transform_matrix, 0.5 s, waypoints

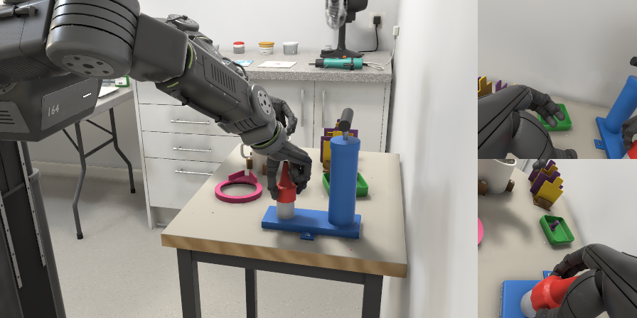R 546 7 918, 0 0 -100, 67 74 0, 34, tips 14 13 105, 20 60 105, 5 60 105, -9 34 55, -18 33 50. L 501 183 979, 29 -76 -58, -94 -35 0, 36, tips 12 -15 104, 20 -63 105, 5 -64 105, -8 -34 55, -18 -33 50. Base. Camera 656 -796 1292, -23 91 -36, 97 23 -3
right matrix: -0.740 0.672 0.000 0.546 0.672 0.740 -0.003 0.007 -0.002 -0.002 -1.000 0.918; gripper: 0.034; thumb: 0.014 0.013 0.105; index: 0.020 0.060 0.105; middle: 0.005 0.060 0.105; ring: -0.009 0.034 0.055; little: -0.018 0.033 0.050
left matrix: 0.201 -0.937 0.286 0.501 -0.545 -0.349 -0.762 0.183 0.814 -0.003 -0.581 0.979; gripper: 0.036; thumb: 0.012 -0.015 0.104; index: 0.020 -0.063 0.105; middle: 0.005 -0.064 0.105; ring: -0.008 -0.034 0.055; little: -0.018 -0.033 0.050
base: 0.000 0.000 0.000

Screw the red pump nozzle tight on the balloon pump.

right matrix: -0.131 0.991 -0.003 0.546 0.991 0.131 -0.004 0.005 -0.003 -0.004 -1.000 0.918; gripper: 0.018; thumb: 0.015 0.038 0.099; index: 0.019 0.048 0.102; middle: 0.004 0.049 0.102; ring: -0.009 0.034 0.051; little: -0.017 0.033 0.047
left matrix: 0.201 -0.937 0.286 0.501 -0.545 -0.349 -0.762 0.183 0.814 -0.002 -0.581 0.980; index: 0.020 -0.064 0.105; middle: 0.006 -0.063 0.105
